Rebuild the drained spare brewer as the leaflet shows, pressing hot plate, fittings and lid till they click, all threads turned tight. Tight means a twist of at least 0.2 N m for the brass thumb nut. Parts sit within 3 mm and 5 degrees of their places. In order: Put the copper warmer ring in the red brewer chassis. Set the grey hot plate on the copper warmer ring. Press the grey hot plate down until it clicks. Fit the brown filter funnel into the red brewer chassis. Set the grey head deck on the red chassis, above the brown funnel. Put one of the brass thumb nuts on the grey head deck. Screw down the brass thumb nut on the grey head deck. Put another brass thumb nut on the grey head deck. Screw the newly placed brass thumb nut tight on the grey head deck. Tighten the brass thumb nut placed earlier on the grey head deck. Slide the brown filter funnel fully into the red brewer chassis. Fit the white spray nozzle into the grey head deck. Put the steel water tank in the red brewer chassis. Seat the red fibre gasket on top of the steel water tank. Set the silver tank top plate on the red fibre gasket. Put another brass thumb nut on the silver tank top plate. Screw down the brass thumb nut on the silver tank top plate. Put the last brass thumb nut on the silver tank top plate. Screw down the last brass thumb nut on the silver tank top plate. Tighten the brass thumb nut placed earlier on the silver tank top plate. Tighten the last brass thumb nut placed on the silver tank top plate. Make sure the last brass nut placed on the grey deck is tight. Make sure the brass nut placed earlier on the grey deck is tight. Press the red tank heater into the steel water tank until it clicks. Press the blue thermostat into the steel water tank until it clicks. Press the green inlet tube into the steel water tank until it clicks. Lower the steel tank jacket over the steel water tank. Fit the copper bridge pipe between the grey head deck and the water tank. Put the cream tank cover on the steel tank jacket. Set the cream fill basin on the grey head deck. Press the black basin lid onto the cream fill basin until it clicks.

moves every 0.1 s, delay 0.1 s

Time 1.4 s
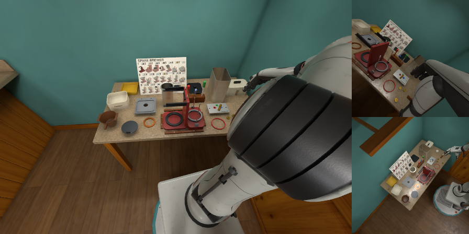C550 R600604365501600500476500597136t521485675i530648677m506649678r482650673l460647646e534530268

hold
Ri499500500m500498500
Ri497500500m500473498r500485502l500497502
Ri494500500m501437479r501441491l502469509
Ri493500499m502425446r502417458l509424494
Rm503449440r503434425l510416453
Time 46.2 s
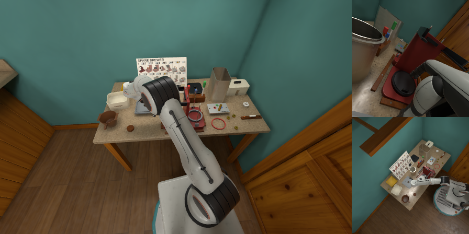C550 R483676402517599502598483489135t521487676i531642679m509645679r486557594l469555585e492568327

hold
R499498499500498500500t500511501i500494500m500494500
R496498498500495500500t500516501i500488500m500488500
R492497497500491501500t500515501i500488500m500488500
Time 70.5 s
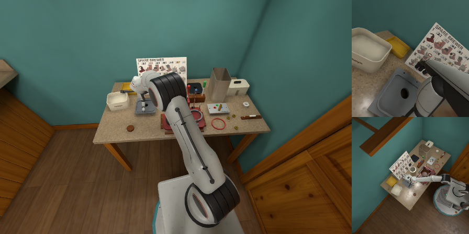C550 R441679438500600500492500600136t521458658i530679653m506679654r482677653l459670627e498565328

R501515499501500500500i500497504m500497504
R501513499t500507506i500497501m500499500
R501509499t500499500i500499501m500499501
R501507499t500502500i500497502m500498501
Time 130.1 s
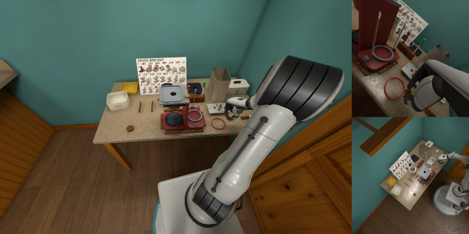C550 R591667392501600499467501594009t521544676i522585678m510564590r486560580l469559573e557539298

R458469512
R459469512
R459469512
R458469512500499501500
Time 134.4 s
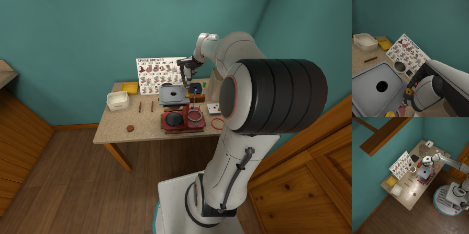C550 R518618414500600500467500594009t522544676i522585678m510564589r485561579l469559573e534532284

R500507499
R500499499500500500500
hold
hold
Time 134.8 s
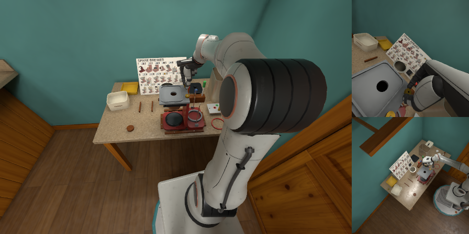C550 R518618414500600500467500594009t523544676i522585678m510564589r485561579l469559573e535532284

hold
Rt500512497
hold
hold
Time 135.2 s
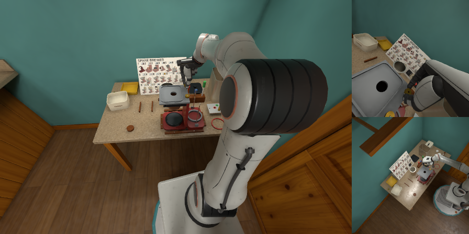C550 R518618414500600500467500594009t522544676i522585678m510564589r485561579l469559573e535532284

R500501499
R500502498
R500503498
R501502499
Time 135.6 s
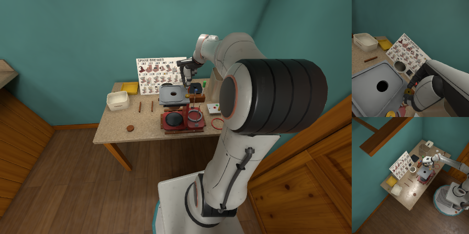C550 R518619414500600500467500594009t522544676i522585678m510564589r485561579l469559573e535531284

R501503499
R501503499
R501503499
R501502499
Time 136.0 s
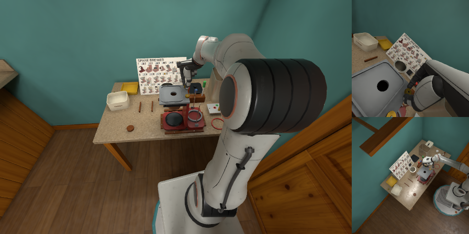C550 R518620414500600500467500594009t522544676i522585678m510564589r485561579l469559573e535532285

hold
R501501499
R501501499
R501501499
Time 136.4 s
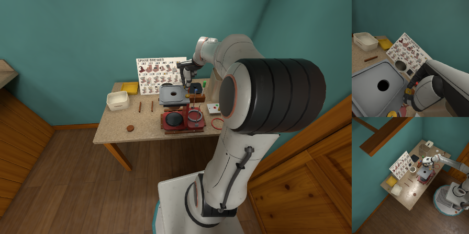C550 R518621414500600500467500594009t522545676i522585678m510564589r485561579l469559573e535532285

R502502499
hold
hold
R501502499
R502503499
R502503499
R501503499
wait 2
Rt499511497
R501501499
R502501499
R502501498
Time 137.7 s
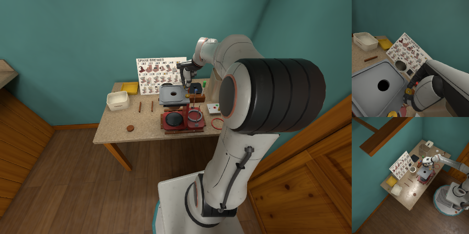C550 R518621414500600500467500594009t522545676i522585678m510564589r485561579l469559573e535532285

R501500499
R500500500
R501501500
R501502500
hold
R500502499
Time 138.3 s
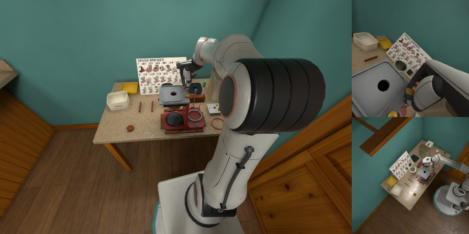C550 R518621414500600500467500594009t521544676i522585678m510564589r485561579l469559573e534532285

R501502500
R501501501
hold
R502500501
R502499500
R501500499
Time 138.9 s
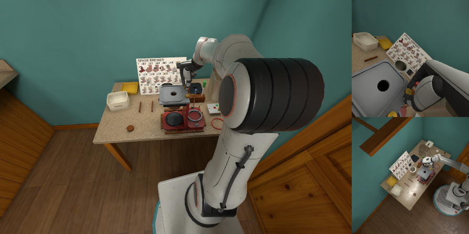C550 R518621414500600500467500594009t522544676i522585678m510564589r485561579l469559573e535532285

R501501499
R501502499
hold
R501502499
R503502500
R504501499
R503501498
R503500498
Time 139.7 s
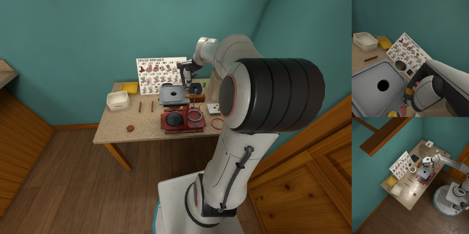C550 R518621414500600500467500594009t522544676i522585678m510564589r485561579l469559573e535532285

R502499498
R501500499
R501502499
R501502499
R501502499
hold
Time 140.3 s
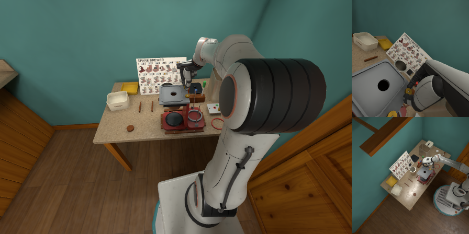C550 R518621414500600500467500594009t522545676i522586678m510564589r485561579l469559573e535532285

R501501498
hold
R502501497
R500500498
R500500499
R500501499
hold
R500502499
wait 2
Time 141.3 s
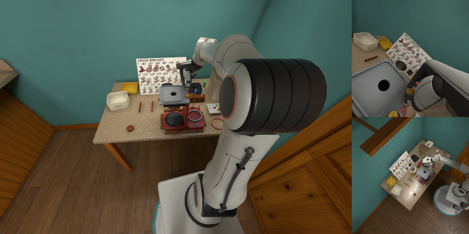C550 R517621414500600500467500594008t521545676i522586678m510564589r485561579l469559573e534532285

R499501500
hold
R499500501
R500499501
R500500501
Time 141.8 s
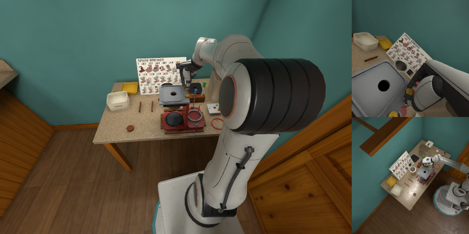C550 R517621414500600500467500594009t521544676i522585678m510564589r485561579l469559573e534532285

R500499502
R500498502
R501500500i502491497
R501501499
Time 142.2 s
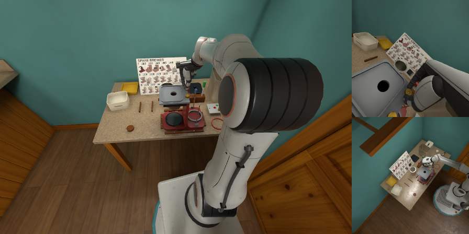C550 R517621415500600500467501594010t521543676i522584678m510564589r485561579l469559573e534532286

hold
R500502500
hold
R500502500
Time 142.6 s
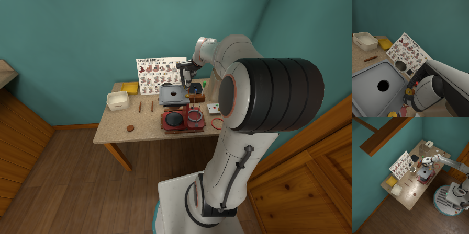C550 R518621414500600500467500594009t521544676i523584678m510564589r485561579l469559573e534532285

hold
R501503499
hold
Rt501513497i501491498
R500502500
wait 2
R502502498
R504502499
R504501500
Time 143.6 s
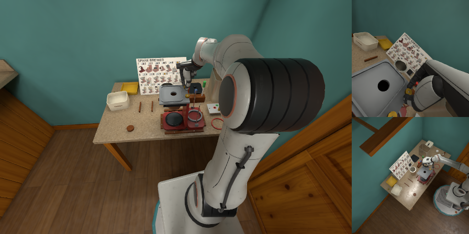C550 R518621414500600500467500594009t521545676i523585678m510564589r485561579l469559573e534532285

R502501499
R501501498
R500502498
hold
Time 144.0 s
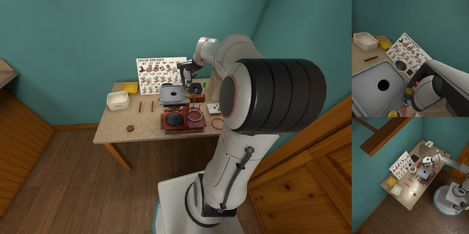C550 R518621414500600500467500594008t522545676i523586679m510564589r485561579l469559573e535532285

R501503499
hold
R502502499
R503501498
hold
R502500497t501510497i501488496
R502500499
R501501500
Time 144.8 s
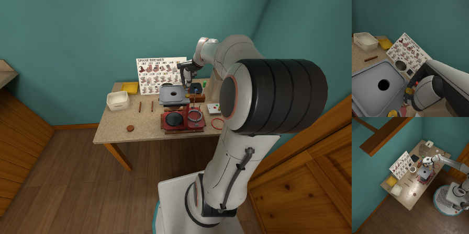C550 R518621414500600500467500594008t522546676i522587679m510564589r485561579l469559573e535531284

R501502499
R501502499
R501502499
R501503499
R500503499
R500504499
hold
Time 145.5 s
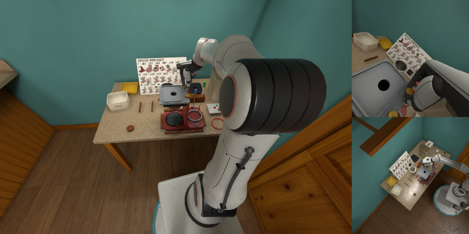C550 R518621414500600500467500594008t521545676i522586678m510564589r485561579l469559573e534532285

R501503499
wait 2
R500502499
hold
R501503499
R501503498
R501502497
R500501497
hold
R500500498
hold
